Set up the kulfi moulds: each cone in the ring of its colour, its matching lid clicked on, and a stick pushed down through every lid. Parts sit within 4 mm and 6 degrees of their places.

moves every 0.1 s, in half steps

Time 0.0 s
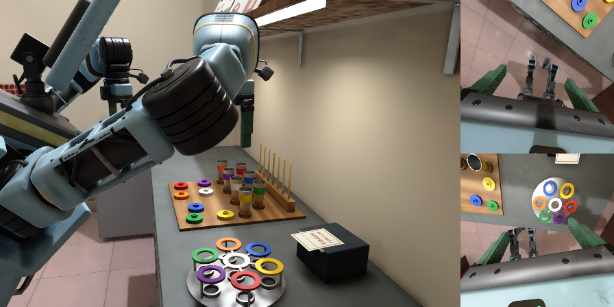C515 R502541435499600500557500418110e491513363 L424548495500600500557500418110e376512553

hold
R500514500
R500538500
R500562500
R503582501
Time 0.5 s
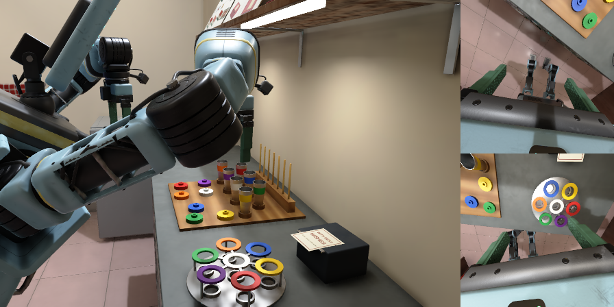C515 R502548435499600500557500418110e492516361 L424548495500600500557500418110e376512553

R500594500e511534484
R500596500e509532485
R500582500e509530487
R500564500
R500538500
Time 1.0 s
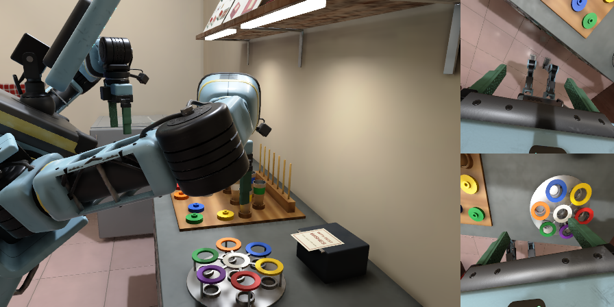C515 R502571435499600500557500418110e495525358 L424548495500600500557500418110e376512553

R500514500
R500502500
hold
hold
R500494500e506510501 L500494500e507506503
R500480500e512522504 L500482500e517506504
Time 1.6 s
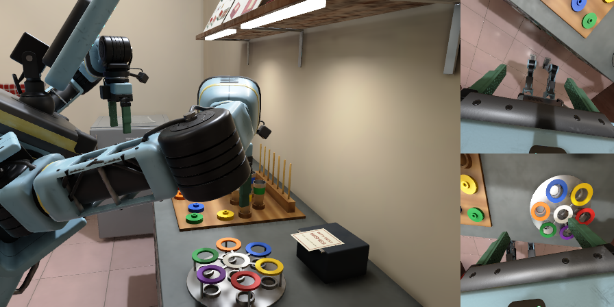C515 R502572434499600500557500418110e496527358 L424547495500600500557500418110e376512553

R500464500e514520508 L500466500502500499500e518496503
R500452500501500497500e512512511 L499452498e519486500
R500444500e509502514 L497444499e517478497
R500448500e506492513 L500448500e510474496
R500458500e502486511 L500460500e505474497
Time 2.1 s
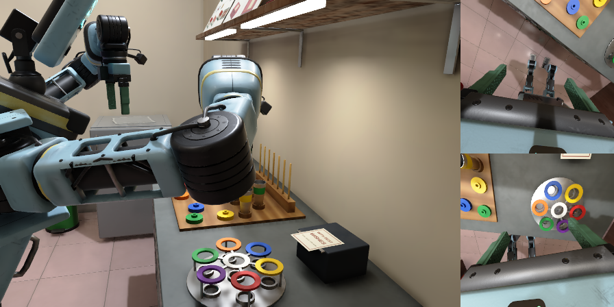C515 R502558435500600500557500418110e498529361 L424533495500600501557501418110e380508552

R500462500e500486507 L500464500e503474498
R500460500e499484510 L500460500e502472496
R500466500e499486510 L500464500e502476496
R500476500e497496511 L501474502e505486497
R500492500498500501500e496504509 L504490502498500501500e504494500
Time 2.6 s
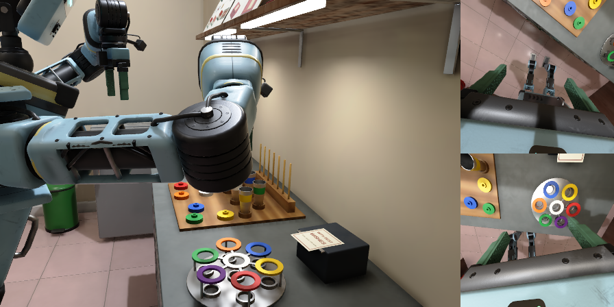C515 R502549434500600500557500418110e498525363 L424524495500600501556500417110e381502551

R501502502e497508507 Le502504499
L501506502
hold
R500494500
hold
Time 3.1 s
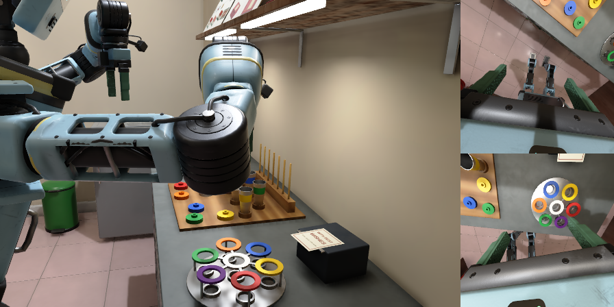C515 R502550435500600500557500418110e498527364 L424525495500600500556500417110e382502552

B500501500
B502503500
B503507500
B505511500
B506514500
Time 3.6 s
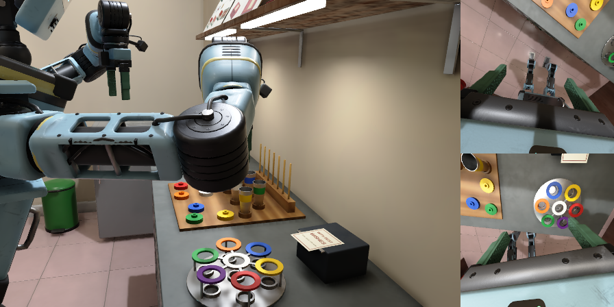C515 R501550438500600500557500418110e497526367 L424525499500600500556500417110e381502555

B508517501
B509520501
B510523500
B511526500
B513529501
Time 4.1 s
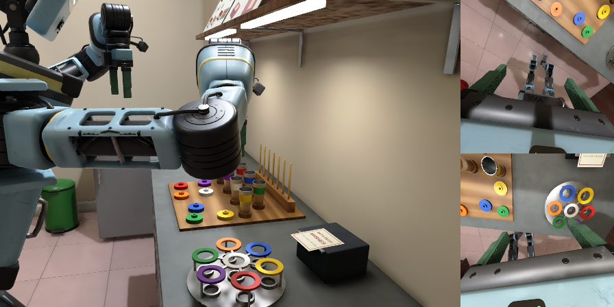C515 R499550450500600500557500418110e495526380 L421525511500600500557500418110e379502567

B514530501
B514532501
B515534501
B516536501
B517538500
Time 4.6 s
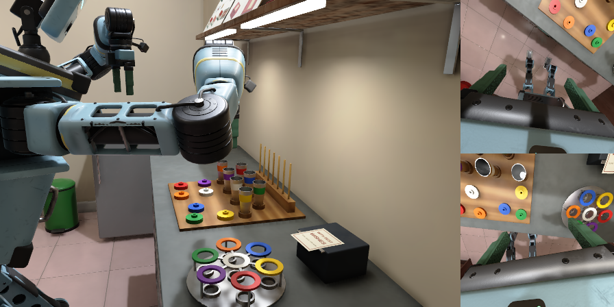C515 R495550472500600500558500418110e492526400 L417525533500600500557500418110e374502587

B517538500
B517538501
B517539501
B517539501
B517538501
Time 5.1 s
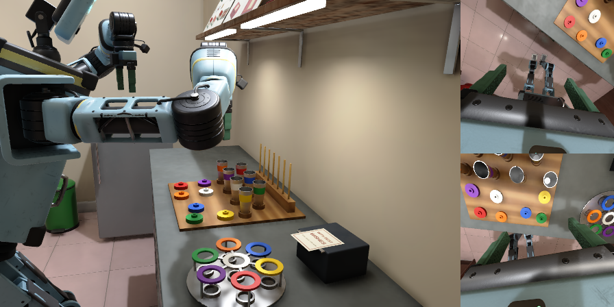C515 R491550493500600500558500418110e487526423 L413525553500600500557500418110e370502609

B517538501
B516537501
B515535501
B515534500
B514532500
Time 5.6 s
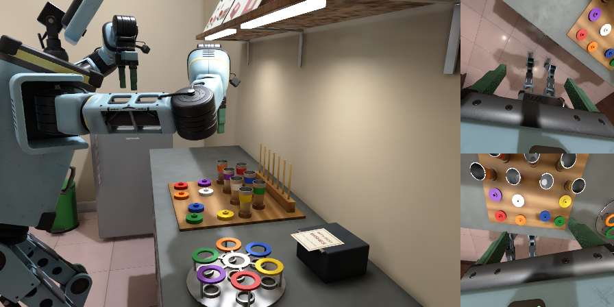C515 R486550517500600500558500419110e483526444 L408525577500600500557500418110e365502631

B513529501
B512527501
B511525500
B510522500
B509519501
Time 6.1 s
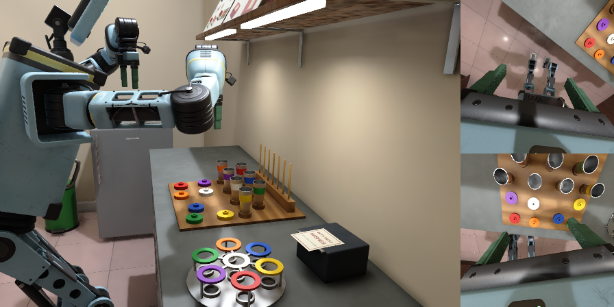C515 R483550532500600499558500419110e480526460 L404525592500600500558500418110e362502646

R501500497501500502500 B507516501
B505512500
B504509500
B503506500
hold
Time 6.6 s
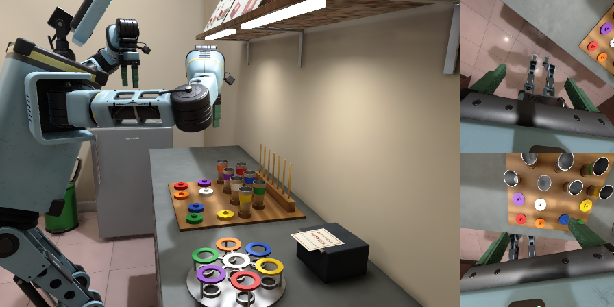C515 R482550538499600500558500419110e479526467 L403525598500600500558500418110e360502653

hold
hold
hold
hold
hold
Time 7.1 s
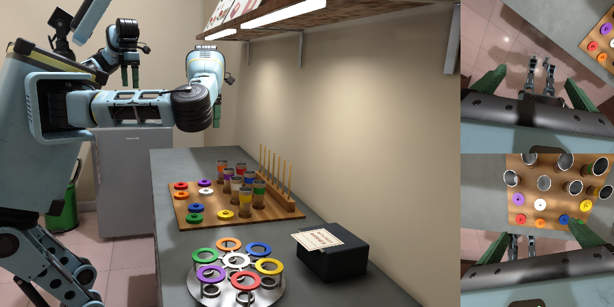C515 R482550538499600500558500419110e479526467 L403525597500600500558500418110e360502653

hold
hold
R514524500500508500460e498496489
R528552504500516500460e497490483
R543574504500522500460e497502483
R551588506502526499463e499520491
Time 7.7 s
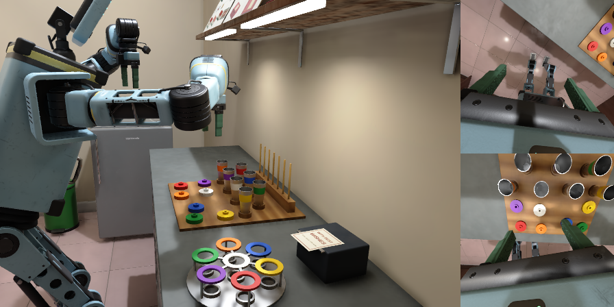C515 R486558538499600500552500414087e478526464 L403525597500600500558500418110e360502653

R554594506502528499500
R553590505499528498500
R543576504499524498500
R528560504502518499500
R515532502502510499500
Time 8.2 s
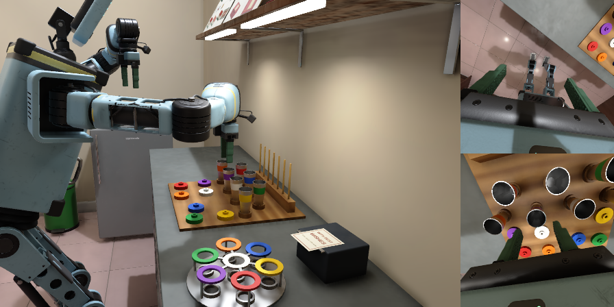C515 R499582540500600500528500404058e478534465 L403525598500600500558500418110e360502653

R504510500
R500500500
hold
R500502500
R501516502
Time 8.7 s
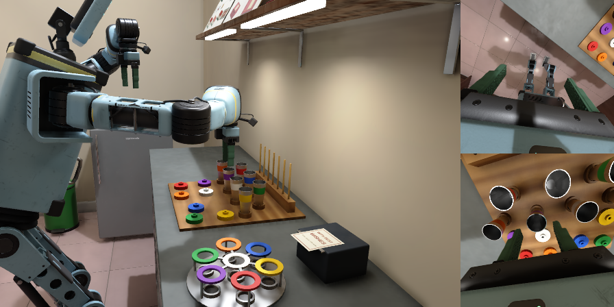C515 R500584540500600500527500404058e478535465 L403525598500600500558500418110e360502653

R501532502
R501540502
R500538500500500500460
R500522500500500500460
R500510500500500500460
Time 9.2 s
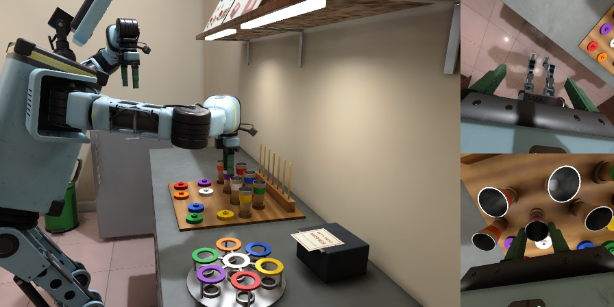C515 R500592540500600500527500404041e478538466 L403525597500600500558500418110e360502653

R500504500500500500490
R500504500500500500490
R500504500500500500490
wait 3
R500476500
R500446496
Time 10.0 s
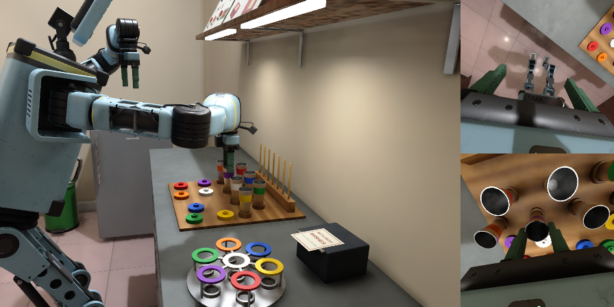C515 R500589540500600500527500404040e478538466 L403525598500600500558500418110e360502653

R499422479500504500500
R497416457500510500500
R497420438500514500500
R496436422500516500500
R496458408501518502500
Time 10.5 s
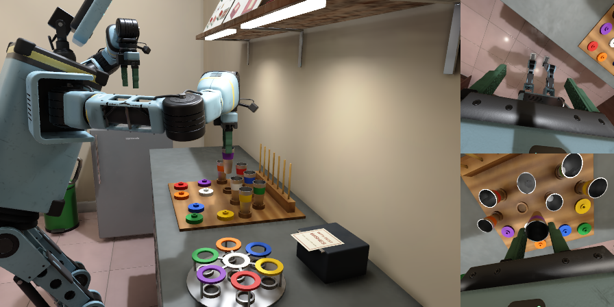C515 R499570527501600500517500402040e476530455 L403525598500600500558500418110e360502653

R495480399501518502500e465486414
R495496394498518501500
R495502394498518501500
R493508396500518500500
R494510397500518500500
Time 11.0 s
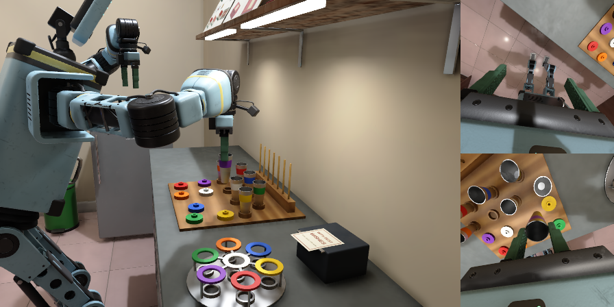C515 R498569496500600500498500400040e463529431 L403525598500600500558500418110e360502653

R495510394500518500500
R496508396498518501500
R495510394498518501500
R496510396500518500500
R496510396500518500500
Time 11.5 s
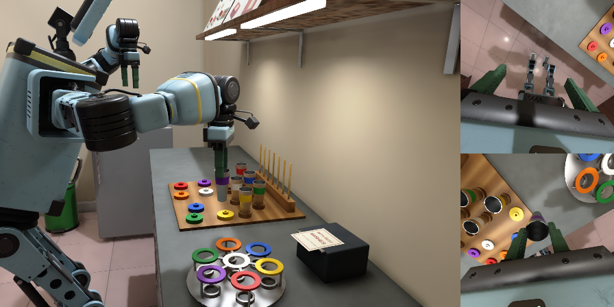C515 R497571467500600500481500402040e445527413 L403525598500600500558500418110e360502653

R495510394500518500500e437496459
R496510396500518500500
R496510396500518500500
R495510394498518501500
R496510396498518501500
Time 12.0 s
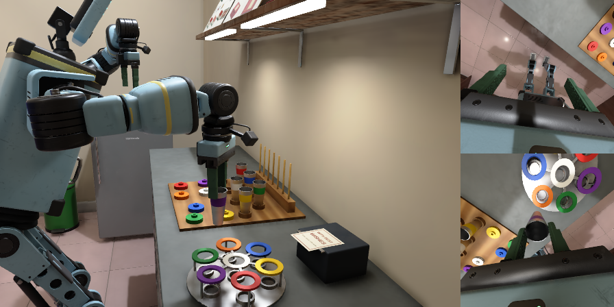C515 R496574438500600500464500407040e428525404 L403525597500600500558500418110e360502653

R495510394500518500500e457500484
R496510396500516500500e461500487
R495510394500516500500e468500490
R495508399499518498500e476502492
R496508415499516498500
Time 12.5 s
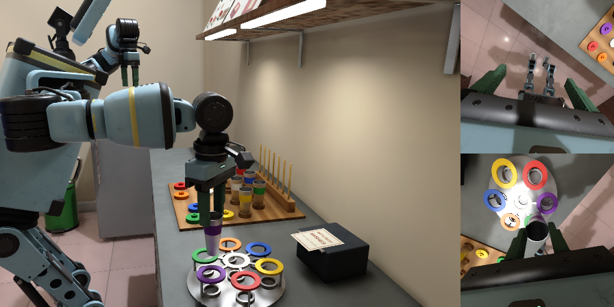C515 R495576410500600501450501414040e418525400 L403525597500600500558500418110e360502653

R497506436498510501500
R496504464498506501500
R501500490
hold
hold
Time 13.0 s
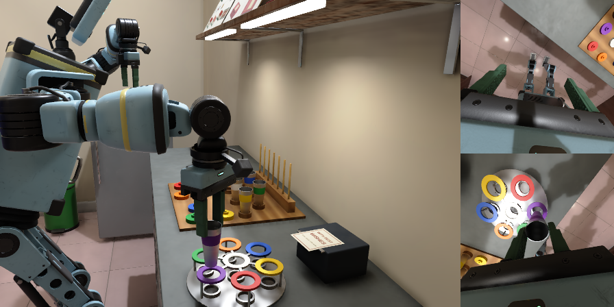C515 R494577403500600500446500416040e417525400 L403525598500600500558500418110e360502653

R501524502
R504548502
R504558502
R501558502
R500548500e503510501
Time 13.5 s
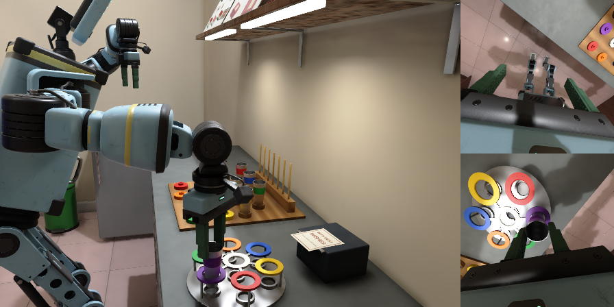C515 R495590403500600500446500416040e418525400 L403525598500600500558500418110e360502653

R500534500
R500516500
hold
hold
hold
R501502502500500500518
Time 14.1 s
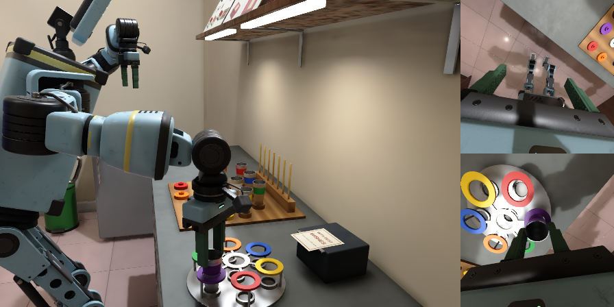C515 R495593403500600500446500416040e418526400 L403525598500600500558500418110e360502653

R501496502
R500472504
R503450512500498500500
R508458547500488500500
R517480584500480500500e526504507
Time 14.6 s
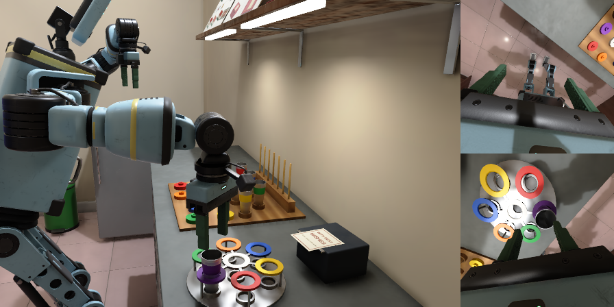C515 R496585411500600500451500413058e419525400 L403525597500600500558500418110e360502653

R523492601500476500500e538508512
R524496606500474500500e542506514
R523496608500474500500e549506519
R522498607501476502500
R522498607501474502500
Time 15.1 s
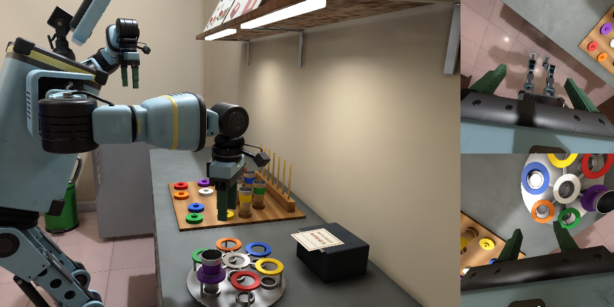C515 R502584440500600500473500404058e431527405 L403525597500600500558500418110e360502653

R524496606500474500500
R524496606502474499500
R522498607502474499500
R523498604500476500500
R522498607500476500500
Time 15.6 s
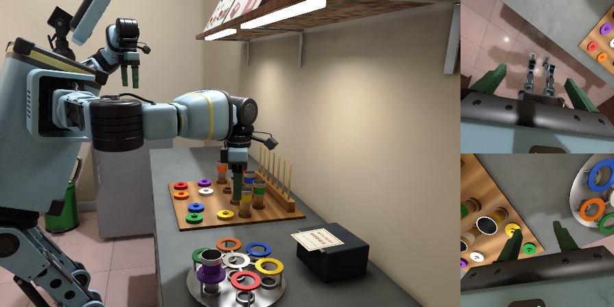C515 R509583469500600500498500400058e449528416 L403525597500600500558500418110e360502653

R523498604500474500500
R522498602500474500500
R517500584500480500500
R513504562500484500500
R507504533
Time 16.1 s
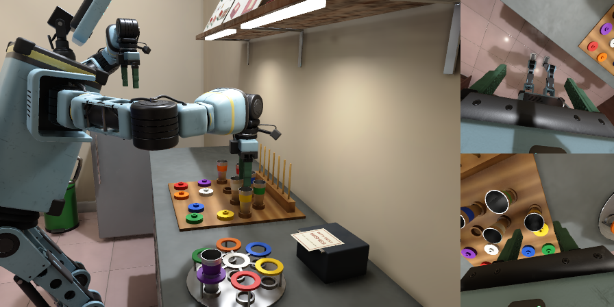C515 R513584491499600500517500401058e463531431 L403525598500600500558500418110e360502653

R502502511502498499500
hold
hold
R502516499
R503534501
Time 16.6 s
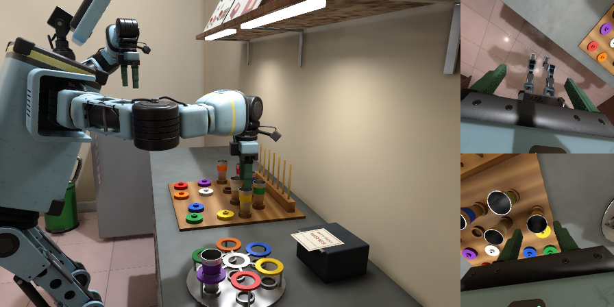C515 R513586492500600500517500401058e464531432 L403525598500600500558500418110e360502653

R502540499
R502536499500500500460
R500524500500500500460
R500508500499500498460
R500502500499500498460
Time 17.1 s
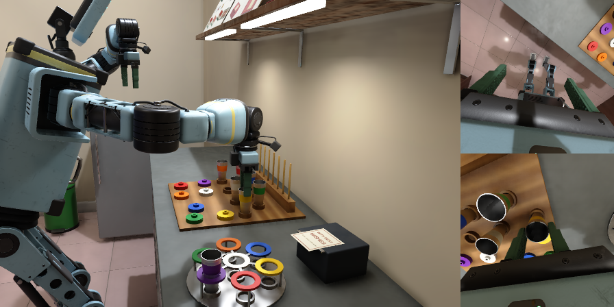C515 R514592492500600500517500401040e464533432 L403525598500600500558500418110e360502653

R500502500500500500500
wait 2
R500476500
R500450496
R503440467500508500500
R508448438500516500500
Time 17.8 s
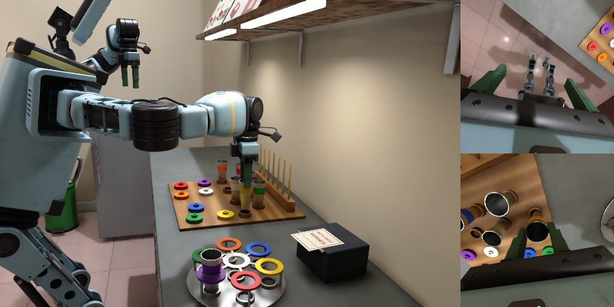C515 R514586491500600500516500401040e463531430 L403525598500600500558500418110e360502653

R511462415501522502500
R511478405501524502500
R513484400500526500500
R513484400499526498500
R513484400500526500500
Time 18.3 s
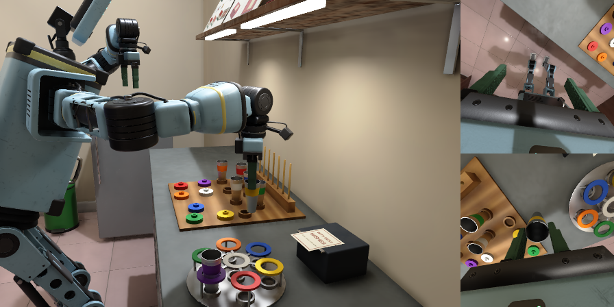C515 R517577463500600500492500400040e453528420 L403525597500600500558500418110e360502653

R512484398498526501500
R513484400498526501500
R513484400500526500500
R513484400500526500500
R513484400499528498500e489502490
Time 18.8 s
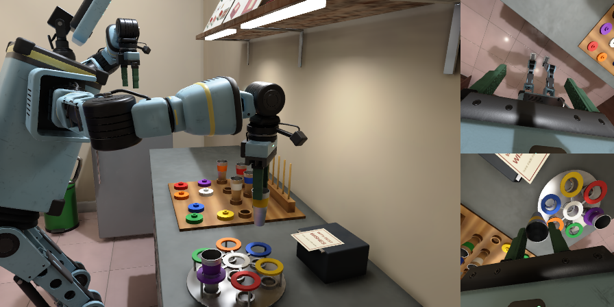C515 R521572436499600501467500405040e447527414 L403525598500600500558500418110e360502653

R513484400499528498500e495504496
R513484404500526500500
R511486420500520500500
R508492441498514501500
R506496468497508499500
